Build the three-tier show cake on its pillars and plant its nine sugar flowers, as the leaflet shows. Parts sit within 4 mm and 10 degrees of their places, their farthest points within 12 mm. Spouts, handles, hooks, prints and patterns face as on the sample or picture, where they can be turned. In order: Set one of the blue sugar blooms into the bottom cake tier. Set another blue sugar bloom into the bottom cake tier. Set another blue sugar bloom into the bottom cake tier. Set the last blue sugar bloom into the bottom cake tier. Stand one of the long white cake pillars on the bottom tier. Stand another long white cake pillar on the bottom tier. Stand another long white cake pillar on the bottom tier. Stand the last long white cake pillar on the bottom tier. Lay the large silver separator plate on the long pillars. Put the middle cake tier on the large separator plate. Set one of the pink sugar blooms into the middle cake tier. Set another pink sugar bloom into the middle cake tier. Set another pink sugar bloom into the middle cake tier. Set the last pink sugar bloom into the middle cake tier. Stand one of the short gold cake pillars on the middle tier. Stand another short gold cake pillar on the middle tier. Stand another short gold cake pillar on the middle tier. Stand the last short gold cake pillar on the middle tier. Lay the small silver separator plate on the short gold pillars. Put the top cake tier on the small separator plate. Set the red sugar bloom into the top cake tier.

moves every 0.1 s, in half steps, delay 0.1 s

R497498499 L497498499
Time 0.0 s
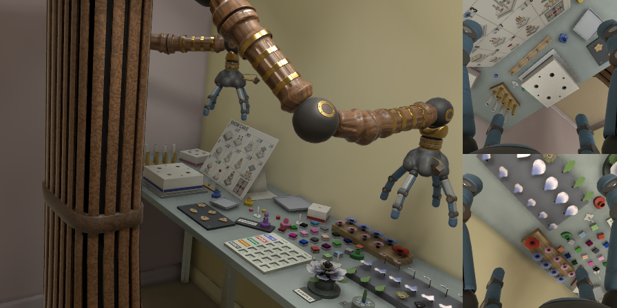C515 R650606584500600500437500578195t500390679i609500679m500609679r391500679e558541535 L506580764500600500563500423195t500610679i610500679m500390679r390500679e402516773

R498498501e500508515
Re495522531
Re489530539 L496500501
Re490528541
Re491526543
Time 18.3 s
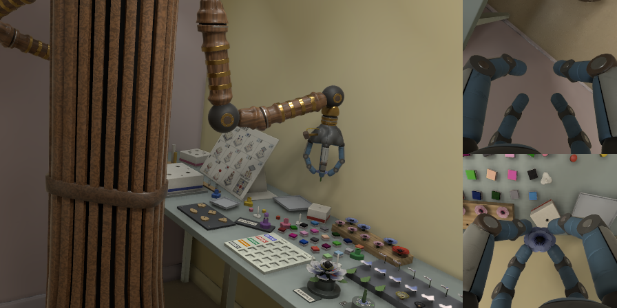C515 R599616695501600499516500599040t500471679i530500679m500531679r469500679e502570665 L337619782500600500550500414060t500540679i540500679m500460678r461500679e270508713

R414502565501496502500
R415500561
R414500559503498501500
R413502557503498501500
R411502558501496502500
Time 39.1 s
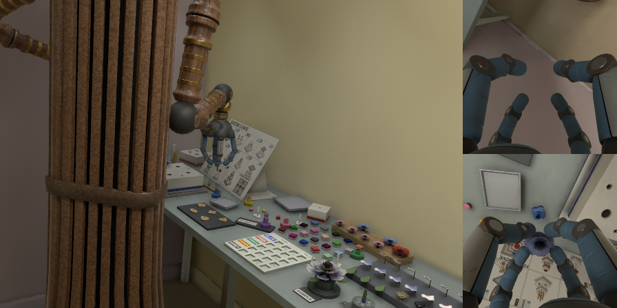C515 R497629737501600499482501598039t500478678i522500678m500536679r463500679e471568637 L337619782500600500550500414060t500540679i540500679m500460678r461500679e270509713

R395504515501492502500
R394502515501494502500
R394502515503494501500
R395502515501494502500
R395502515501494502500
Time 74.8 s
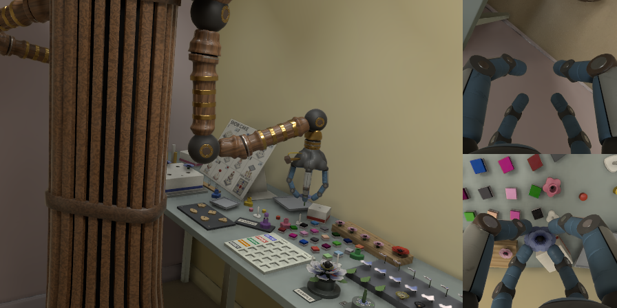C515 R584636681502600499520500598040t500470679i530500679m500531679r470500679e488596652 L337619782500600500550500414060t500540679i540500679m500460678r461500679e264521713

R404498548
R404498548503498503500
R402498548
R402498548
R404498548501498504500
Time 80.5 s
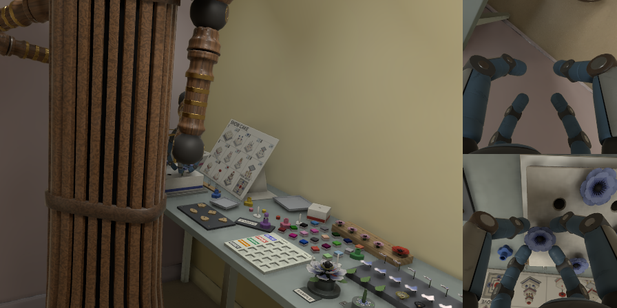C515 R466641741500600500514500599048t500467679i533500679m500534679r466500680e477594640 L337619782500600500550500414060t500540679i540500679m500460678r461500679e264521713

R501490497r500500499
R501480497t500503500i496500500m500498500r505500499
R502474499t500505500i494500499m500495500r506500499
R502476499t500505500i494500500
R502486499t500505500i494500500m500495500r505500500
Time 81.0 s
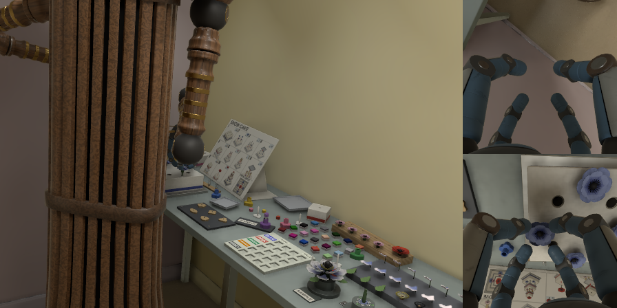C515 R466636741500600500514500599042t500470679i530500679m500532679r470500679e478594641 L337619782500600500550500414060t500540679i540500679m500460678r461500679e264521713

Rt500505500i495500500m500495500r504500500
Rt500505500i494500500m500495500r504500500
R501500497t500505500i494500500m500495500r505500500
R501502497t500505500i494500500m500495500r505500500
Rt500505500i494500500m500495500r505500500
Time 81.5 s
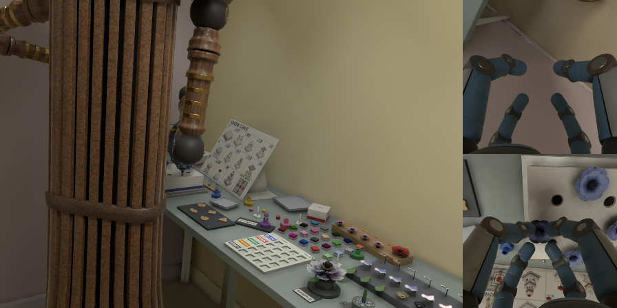C515 R466635741500600500514500599028t500477679i523500679m500525679r476500679e478594642 L337619782500600500550500414060t500540679i540500679m500460678r461500679e264521713

Rt500505500i494500500m500495500r505500500
R501500497t500505500i494500500m500495500r505500500
Rt500505500i494500499m500494500r505500500
R501502497t500506500i493500499m500494500r505500500
Rt500506500i494500500m500494500r506500500
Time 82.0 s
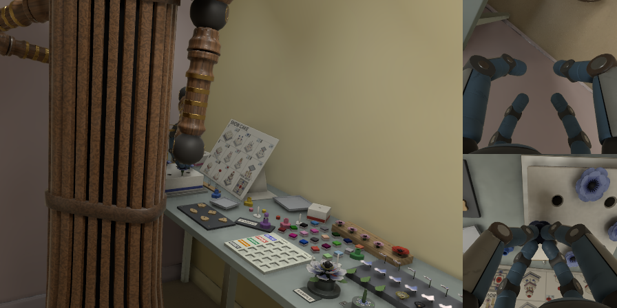C515 R465636741500600500514500599013t500485679i514500679m500518679r483500679e478594642 L337619782500600500550500414060t500540679i540500679m500460678r461500679e264521713

R501502497t500506500i495500500m500494500r506500500
R501506497t500506499i494500499m500494499r506500499
R501512497t500506499m500493499r507500499
R501516497t500504498i495499498m500496498r504500498
R501520497t500514492i481499489m500482489r518500489
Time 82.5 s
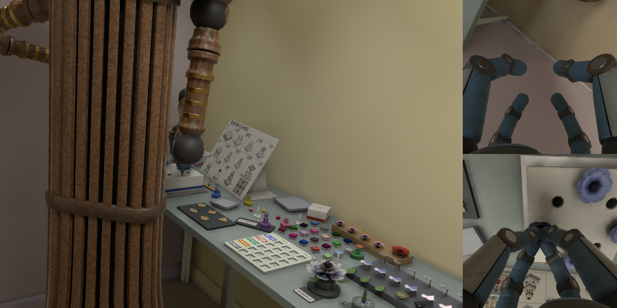C515 R465638741500600500514500599004t500489681i511501681m500513681r488501681e478594641 L337619782500600500550500414060t500540679i540500679m500460678r461500679e264521713

R501522497t500524485i467499477m500468478r531499478
R503520497t500530479i459499468m500460469r539499469
R503518497m501461470r538499471
R503522497t500528480
R503524497
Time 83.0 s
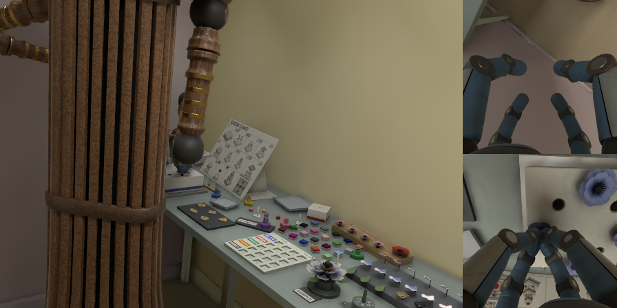C515 R465641741500600500514500599000t500492679i508501679m499511679r490501679e477594640 L336619782500600500550500414060t500540679i540500679m500460678r461500679e264521713

hold
hold
R503506497
R503488497
R501470497
R501460496
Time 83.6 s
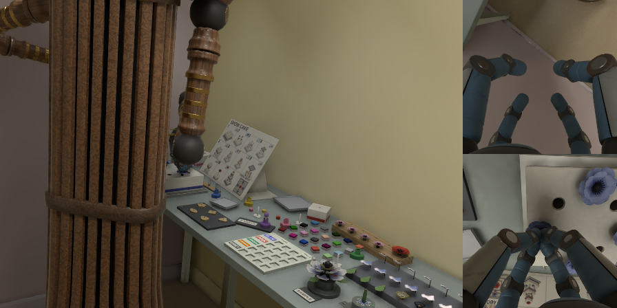C515 R466639742500600500514500599000t500492679i509501680m499511679r490501679e478594641 L337619783500600500550500414060t500540679i540500679m500460678r461500679e264521713

R501474496
R501490497
hold
hold
Rt500525483i464499473m500465474r534500474
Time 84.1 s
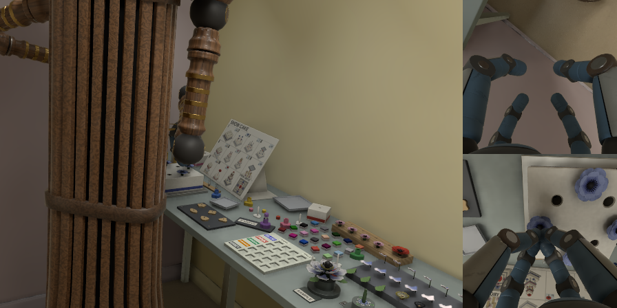C515 R465635741500600500514500599000t500492679i509501680m499511679r490501679e478594642 L337619782500600500550500414060t500540679i540500679m500460678r461500679e264521713

Rt500519488i472499481m500473482r526500482 L501494497
R501502497t500513492i481500488m499482489r517501489e499484498 L501484497e500486500
Rt500506496i490500494m499491494r508501495e498470494 L501474497e500474500
Rt500503497i495501496m499495496r504501497e500466494 L503468497e500468500
R501500497i495501496m499495496e500468494 L503468497e500470500
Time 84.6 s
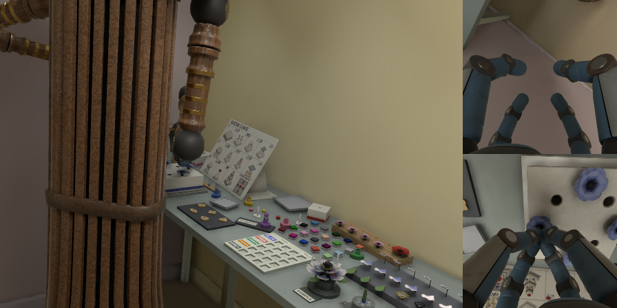C515 R465635741500600500514500599002t500491680i510502680m499512680r489501679e478591641 L336615783500600500550500414060t500540679i540500679m500460678r461500679e264518713

R501498497t500504497e498470494 L501470497e500472500
Ri494501497m498494497r505500497e499474496 L501476497e500478500
L501486497e500486500
Rt500504498m499494497 L501494497
hold
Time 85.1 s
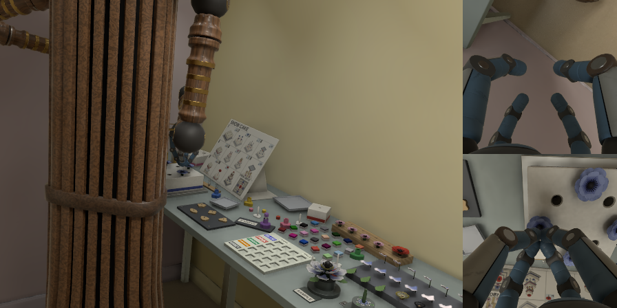C515 R465635741500600500514500599003t500490679i510502680m498513679r488501679e477584640 L337609782500600500550500414060t500540679i540500679m500460678r461500679e264511713

hold
hold
R495496512t500502498i496501497m499495497r504500498
R485492532t500495499i503501499m499502498r497500499
R470488558t500485500i514501500m499511499r488500500
R461486580t500485499i518501500m499515500r484500500
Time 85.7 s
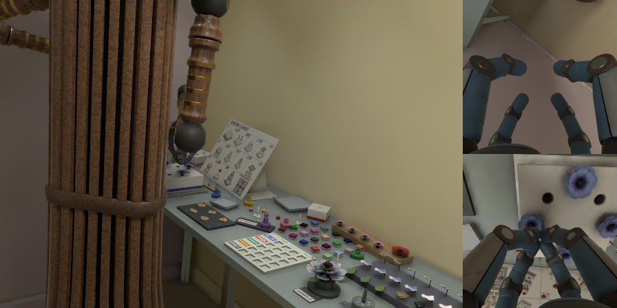C515 R463634747500600500514500599007t500487678i512502679m498514678r487501679e478585644 L337609782500600500550500414060t500540679i540500679m500460678r461500679e264511713

R456484592t500487500i515500501m500512501r487500501
R453484595t500495500m501507501
R452484593i502499500m501502500r498500500
R452482591m501500500
R453482591t500501500i499498500m501499500r501500500
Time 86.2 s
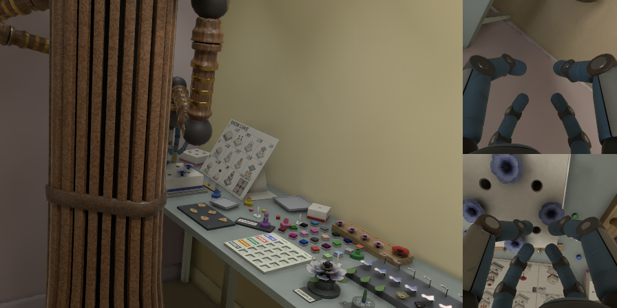C515 R450630773501600499514500599035t500473679i527502679m498527679r473501679e481585674 L337609783500600500550500414060t500540679i540500679m500460678r461500679e264511713

R452482593
R453482595i499499500
R452482593r501499500
R452482593t500501501i499499500m501499500r501499500
R452482593
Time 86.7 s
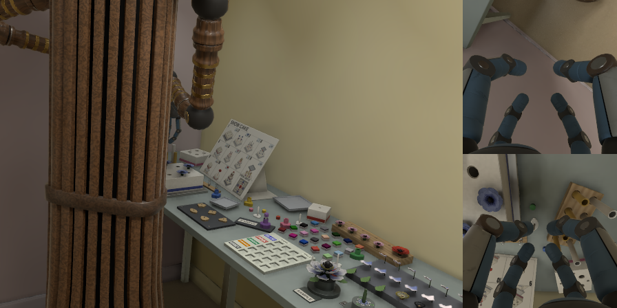C515 R436626799501600499514501599033t500474679i527501679m499526679r474500679e481577705 L337609783500600500550500414060t500540679i540500679m500460678r461500679e264511713

R453482591t500501500
R456484586
R468486563
R481490538
R493496517
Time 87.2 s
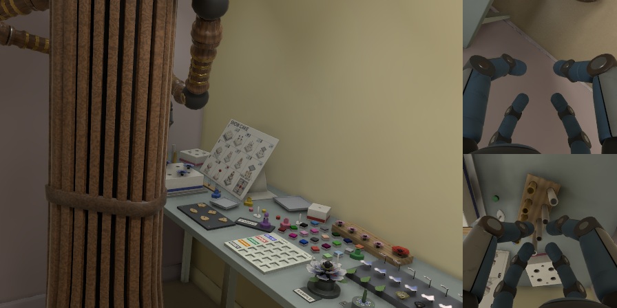C515 R424622822501600499514501599031t500475679i526500679m500526679r474500679e473563729 L336609783500600500550500414060t500540679i540500679m500460679r461500679e264511713

hold
hold
hold
R501488497
R501472497
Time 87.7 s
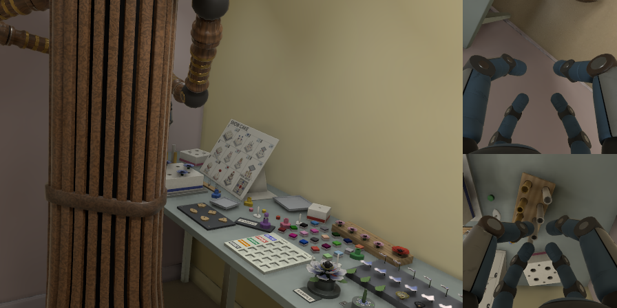C515 R424622823500600500514500599031t500475679i526500679m500526679r474500679e473561731 L337609782500600500550500414060t500540679i540500679m500460678r461500679e264511713

R501450497
R501434497
R501424497
R503426497
R501444497
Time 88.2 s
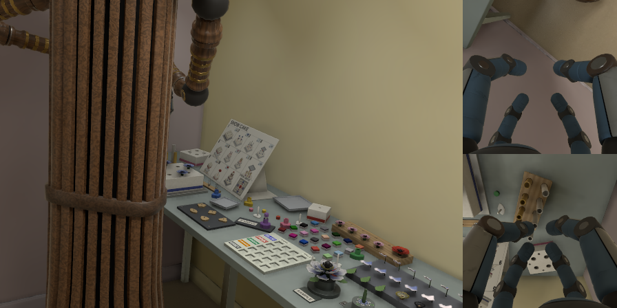C515 R424606823500600501514499599031t500475679i526500679m500526679r474500679e473560733 L337609782500600500550500414060t500540679i540500679m500460678r461500679e264511713

R501466497
hold
R501496497
hold
hold
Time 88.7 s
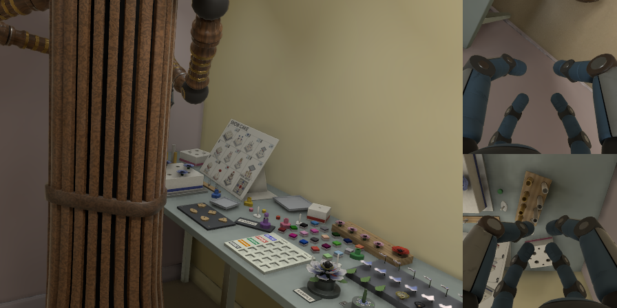C515 R424600823500600500514500599031t500475679i526500679m500526679r474500679e472558735 L337609782500600500550500414060t500540679i540500679m500460678r461500679e264511713

hold
hold
R503496497
hold
hold
R501498496
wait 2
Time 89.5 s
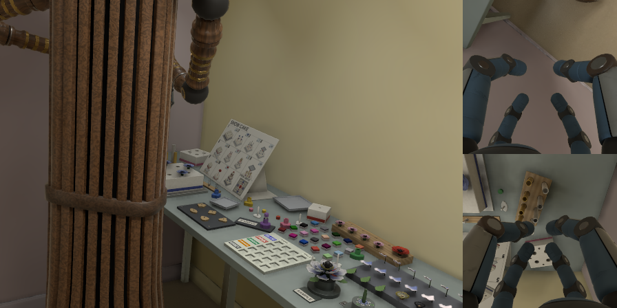C515 R424599823500600500514500599031t500475679i526500679m500526679r474500679e472558735 L337609782500600500550500414060t500540679i540500679m500460679r461500679e264511713

R501514497500502500500
R503536497500508500500
R503566497501516502500
R501588497501522502500
R501600497500526500500
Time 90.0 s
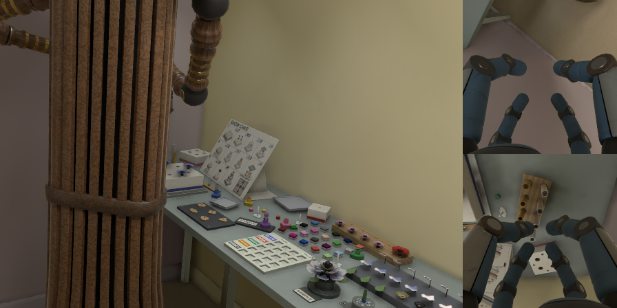C515 R424611823499600500522501598031t500475679i526500679m500526679r474500679e472560733 L337609782500600500550500414060t500540679i540500679m500460679r461500679e264511713

R502596499502526499500
R503574497502518499500
R503546497503510501500
R503520497
hold
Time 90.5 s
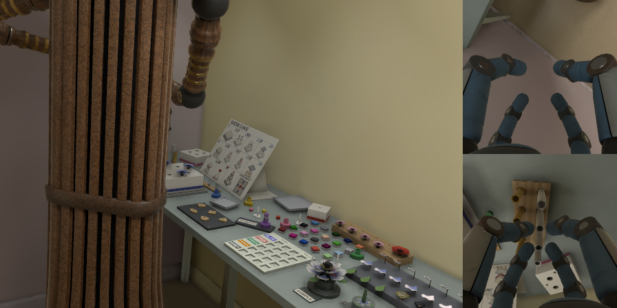C515 R424631823500600499538501592031t500475679i526500679m500526679r474500679e470562729 L336609783500600500550500414060t500540679i540500679m500460678r461500679e264511713

hold
hold
R501510497
R501522497
R501534497
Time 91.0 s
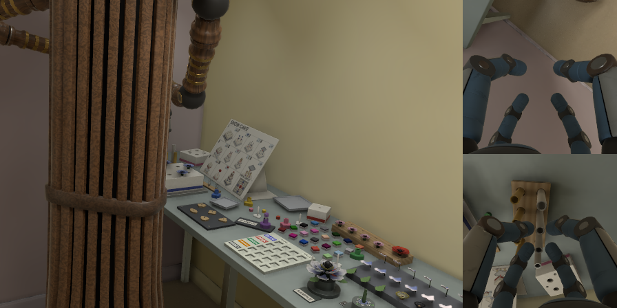C515 R424633823500600500538500592031t500475679i526500679m500526679r474500679e470562729 L337609782500600500550500414060t500540679i540500679m500460678r461500679e264511713

R502538499
R501534497
R501526497t500503500i496500500m500497500r503500500
R501514497t500505500i494500500m500495500r505500500
R501504497m500495500r506500500
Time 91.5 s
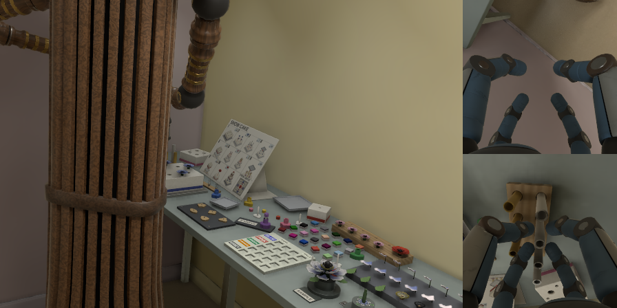C515 R424642823500600500538500592029t500476679i525500679m500525679r475500679e469562729 L337609782500600500550500414060t500540679i540500679m500460678r461500679e264511713

Rt500505500i493500499m500495500r506500500
Rt500505500i494500499m500495500r506500499
Rt500505500i494500500m500495500r506500500
Rt500505500i495500500m500494500r506500500
Rt500505500i497500500m500494500r501500500
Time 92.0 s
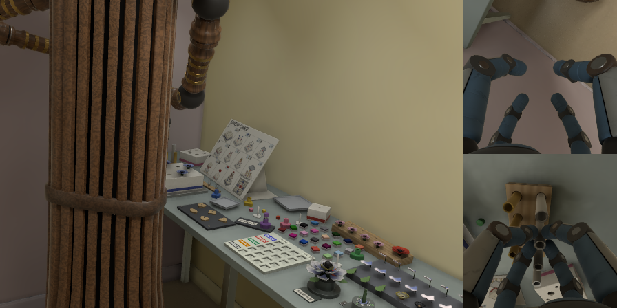C515 R424642823499600500538500592014t500484679i516500679m500518679r483500680e469562729 L337609782500600500550500414060t500540679i540500679m500460678r461500679e264511713

R503494497t500505497i491500495m500492495r509500495
R503470497t500514490i477500485m500478485r523500485e507494508
R501444496t500523484i466500475m500466475r534500475
R504430494t500524483i464500473m500465474r536500473
R506426487i465500474
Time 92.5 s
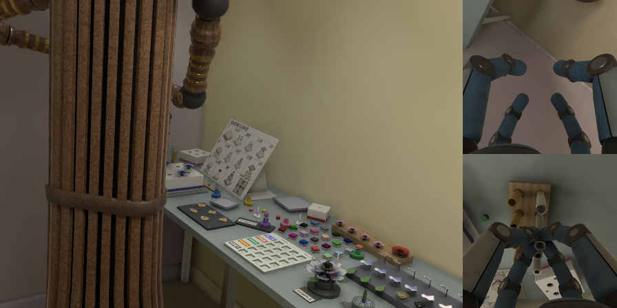C515 R424634823499600500538500592009t500486678i514500678m500515678r485500678e471562729 L337609783500600500550500414060t500540679i540500679m500460678r461500679e264511713

R510420472
R516418453
R525430433
R530448417
R533470405
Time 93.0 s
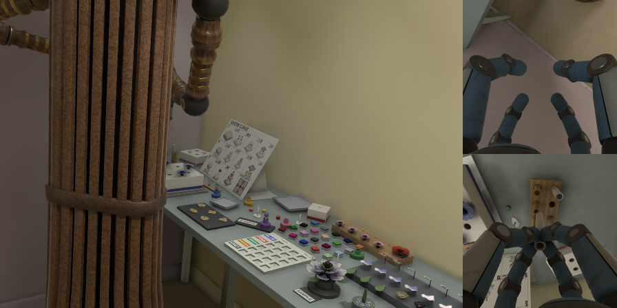C515 R428614811499600501538499592009t500486678i514500678m500515678r485500678e475568722 L337609782500600500550500414060t500540679i540500679m500460679r461500679e264511713

R533486407e525534441
R524496431e538520467
R518502457e546506494
R515504468e547498502
R513504469497502499500e542498499
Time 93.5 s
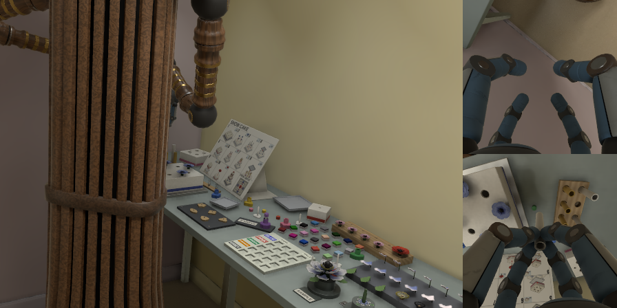C515 R434611793499600501538499592009t500486678i514500678m500515678r485500678e484576708 L337609782500600500550500414060t500540679i540500679m500460678r461500679e264511713

R512504467e537500497
R512504465e534502495
R514504460e537502490
R518506450e539504479
R522508445e541506470
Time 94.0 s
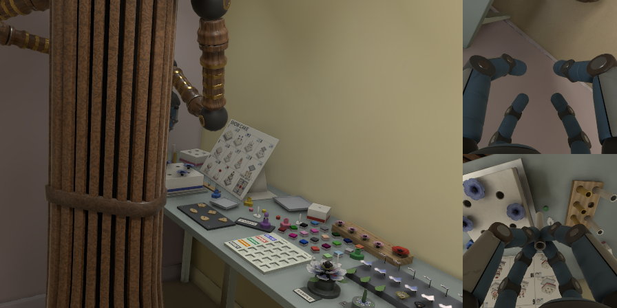C515 R437612784500600501539499592009t500486678i514500678m500515678r485500678e494577704 L337609782500600500550500414060t500540679i540500679m500460678r461500679e264511713

R522510443e538506469
R520510445e534506468
R518510446e529506467
R519510448e527506466
R521508447e527504466
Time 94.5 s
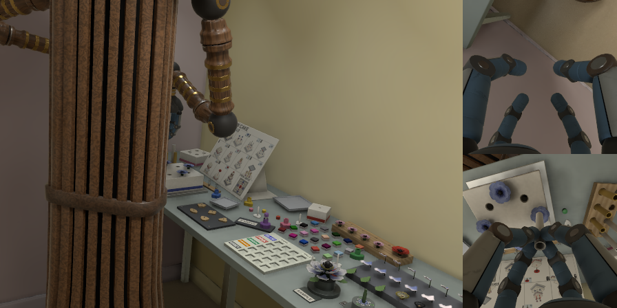C515 R442615769499600501539499592009t500486678i514500678m500515678r485500678e503580693 L337609782500600500550500414060t500540679i540500679m500460678r461500679e264511713

R521508449e536498474
R521508449e550492484
R521508449e560486491
R523510442e577478496
R529514428e585474483
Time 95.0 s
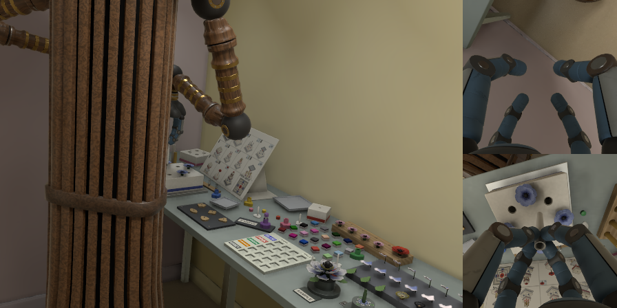C515 R447617755500600501539499592009t500486678i514500678m500515678r485500678e516579684 L337609782500600500550500414060t500540679i540500679m500460679r461500679e264511713

R531514425e577474477
R523510442e563472494
R514506464e544476511
hold
hold
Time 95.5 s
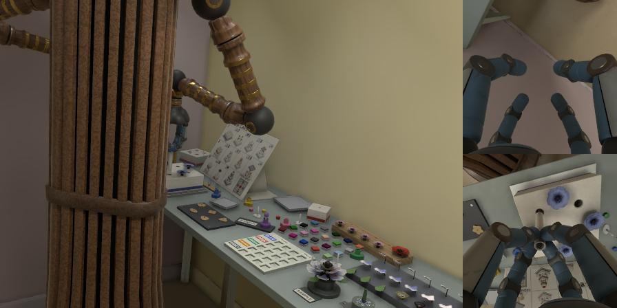C515 R452621740500600501539499592009t500486678i514500678m500515678r485500678e536572682 L337609782500600500550500414060t500540679i540500679m500460678r461500679e264511713

R502498499
hold
R503504497
R502516499
R500522500502500499500
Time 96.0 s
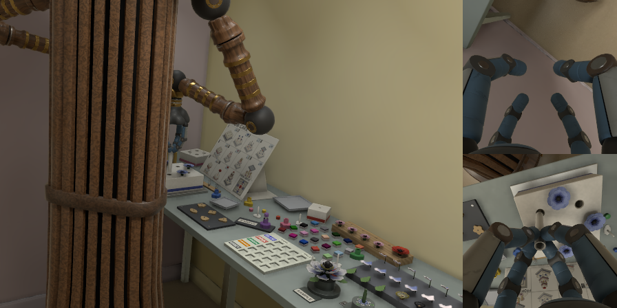C515 R452621740500600500539500592009t500486678i514500678m500515678r485500678e536571682 L337609782500600500550500414060t500540679i540500679m500460678r461500679e264511713

R502524499
R501526497
R501532497
R503542497t500522485i465498474m501465474r535501474
R503546497
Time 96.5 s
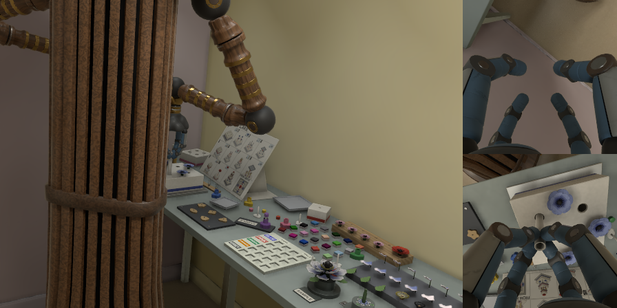C515 R452629741500600501539499592009t500487677i514500678m500515678r485500678e537571681 L337609782500600500550500414060t500540679i540500679m500460678r461500679e264511713

R502544499
R502538499
R501534497
R503528497
R503526497t500523484i465500474m500466474r535500474
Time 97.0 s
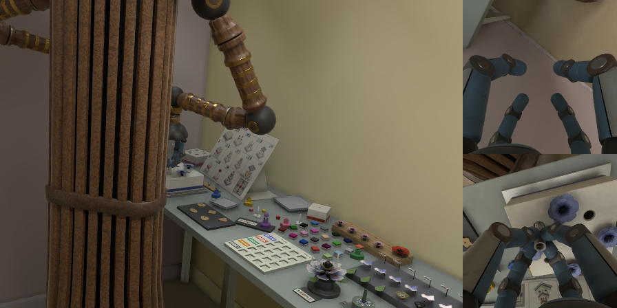C515 R452637741500600501539499592008t500487677i514500678m500515678r486500678e537571681 L337609782500600500550500414060t500540679i540500679m500460678r461500679e264511713

hold
hold
R504512499t500518488i471500480m500472481r529500481
R503502497t500507496i488500494m500489494r512500494
R503500497t500499500i501500500m500500501r499500500
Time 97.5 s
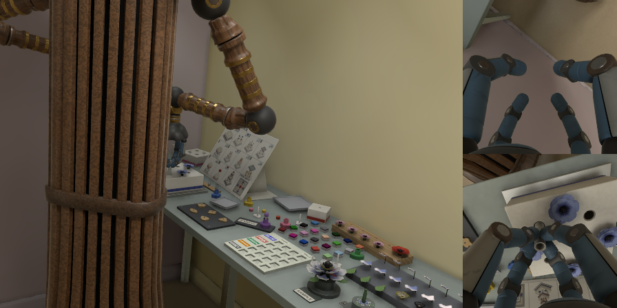C515 R452637741500600501539499592009t500486677i514500678m500515678r485500678e537571681 L337609782500600500550500414060t500540679i540500679m500460679r461500679e264511713

Rt500499500m500501500
Rt500499499i501500499m500502499r499500499
Rt500499499i501500499m500502499r498500499
Rt500495500i506500500m500505500r495500500
Rt500493501i508500500m500506500r493500500
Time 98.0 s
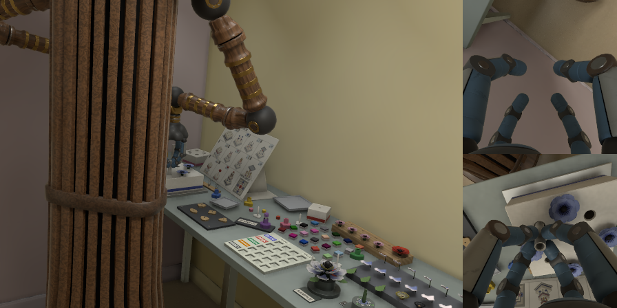C515 R452637740500600501539499592015t500483677i517500678m500518678r483500678e538571681 L337609782500600500550500414060t500540679i540500679m500460678r461500679e264511713

Rm500505501r495500501
Rt500497501i503500501
hold
hold
R501470497
R501442502t500498500i502500500m500502500r498500500
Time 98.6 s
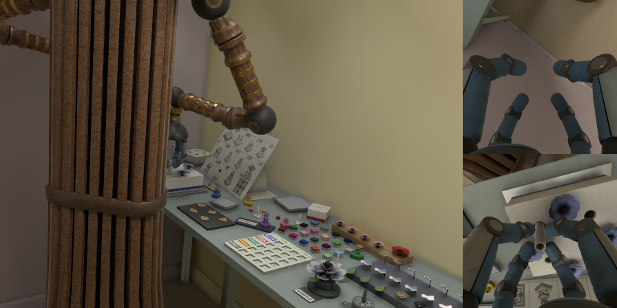C515 R452638740500600501539499592027t500477679i523500679m500523679r477500679e538571681 L337609782500600500550500414060t500540679i540500679m500460678r461500679e264511713

R497446524
R491466549
R484482574
R483492590
R482498588
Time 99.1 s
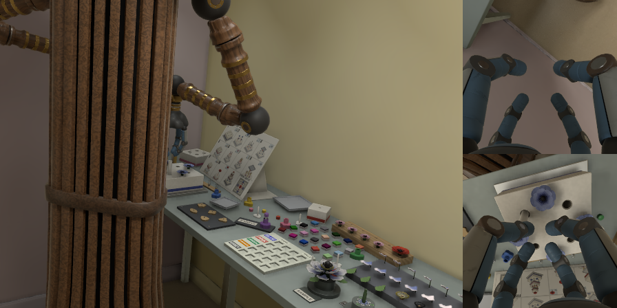C515 R450626751500600500539500592030t500475679i525500679m500525679r475500679e530573687 L337609782500600500550500414060t500540679i540500679m500460678r461500679e264511713

R483500583e440510542
R486502582
R486506580e481480571
R485506585e494464586
R484504593e487460590
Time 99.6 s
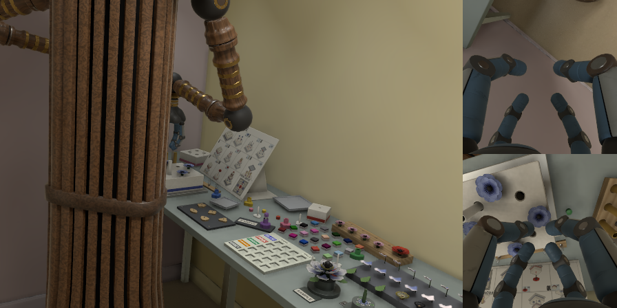C515 R445627775501600499539501592030t500475679i525500679m500525679r475500679e517573702 L336609782500600500550500414060t500540679i540500679m500460678r461500679e264511713

R485502583
R491500545
hold
hold
hold
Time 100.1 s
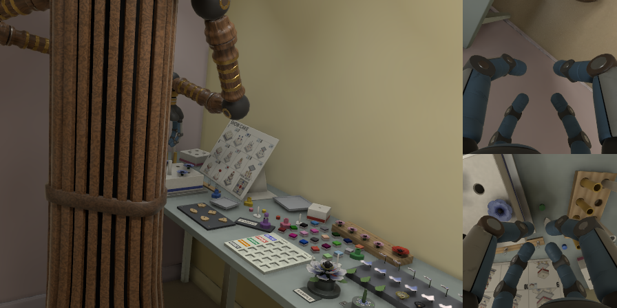C515 R441628791501600500539500592031t500475679i525500679m500525679r475500679e514567717 L336609783500600500550500414060t500540679i540500679m500460678r461500679e264511713

hold
hold
R502502499
R502502499
hold
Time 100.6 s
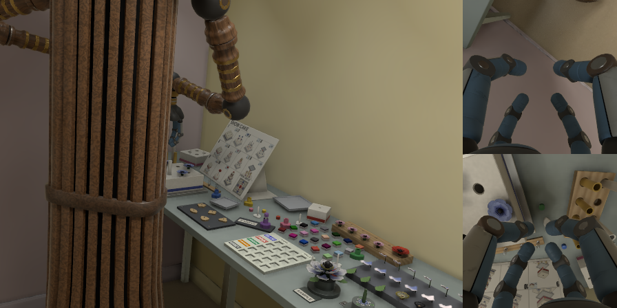C515 R442628791500600501539499592031t500475679i525500679m500525679r475500679e515567716 L337609782500600500550500414060t500540679i540500679m500460678r461500679e264511713

hold
hold
R502498499
R501496504
R502494512
